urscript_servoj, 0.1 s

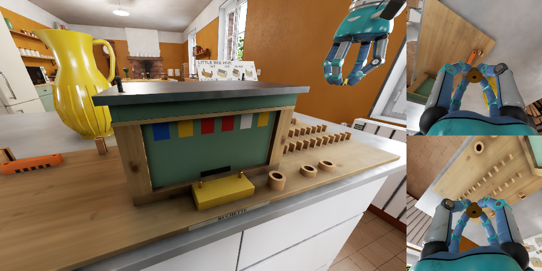R joints 99 93 -94 105 -72 85 -156, 411 -440 190, 0 -1 -100, 100 9 0, 23, tips 0 -17 123, 17 0 122, 0 19 123, -19 0 123. L joints 123 63 -121 84 -52 77 108, 507 311 236, -1 -1 -100, 20 98 -1, 23, tips 0 17 122, 16 0 122, 0 -20 123, -21 0 123. Torso joints 481. Base. Head -17 24. Camera 165 -27 209, 87 -27 -41, -30 -96 0
servoj([1.7244, 1.6305, -1.6346, 1.8403, -1.2642, 1.4879, -2.7249]) # right
rq_move(209) # right
set_thumb([0.000, -0.017, 0.123]) # right
set_index([0.017, 0.000, 0.122]) # right
set_middle([0.000, 0.019, 0.123]) # right
set_ring([-0.019, 0.000, 0.123]) # right
servoj([2.1536, 1.0920, -2.1189, 1.4738, -0.9039, 1.3421, 1.8890]) # left
rq_move(209) # left
set_thumb([0.000, 0.017, 0.122]) # left
set_index([0.016, 0.000, 0.122]) # left
set_middle([0.000, -0.020, 0.123]) # left
set_ring([-0.021, 0.000, 0.123]) # left
set_torso([0.481])
set_base([0.000, 0.000, 0.0000])
set_head([-0.3001, 0.4194])

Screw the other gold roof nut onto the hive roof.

servoj([1.7998, 1.4888, -1.6422, 1.7956, -1.2213, 1.5065, -2.7485]) # right
rq_move(239) # right
set_thumb([0.000, 0.003, 0.111]) # right
set_index([-0.008, 0.000, 0.106]) # right
set_middle([-0.001, -0.010, 0.106]) # right
set_ring([0.008, 0.000, 0.106]) # right
servoj([2.2140, 1.0446, -2.1120, 1.5854, -0.8741, 1.3094, 2.0780]) # left
rq_move(239) # left
set_thumb([0.000, -0.002, 0.112]) # left
set_index([-0.009, -0.001, 0.107]) # left
set_middle([-0.002, 0.010, 0.104]) # left
set_ring([0.008, -0.001, 0.105]) # left
set_base([0.000, 0.000, 0.0005])
set_head([-0.2980, 0.4189])
